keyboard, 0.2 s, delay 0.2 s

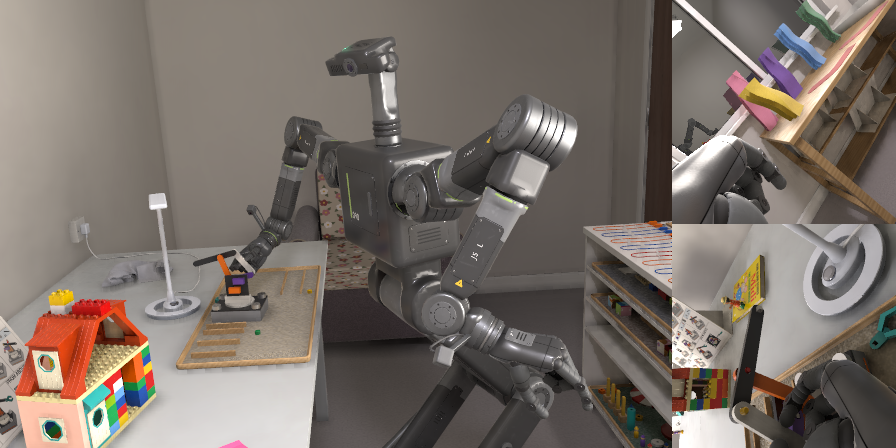R -301 547 1785, 3 0 -100, -80 60 -2, 4, tips 19 33 107, 20 58 108, 6 45 63, -10 43 56, -22 42 51. L 305 526 885, 44 89 -9, -76 42 49, 35, tips 15 -12 124, 15 -81 125, 7 -44 74, -10 -41 66, -22 -39 60. Base. Camera 696, -2 24 97, 100 7 0

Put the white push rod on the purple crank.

R> s1 k1 e1 x4
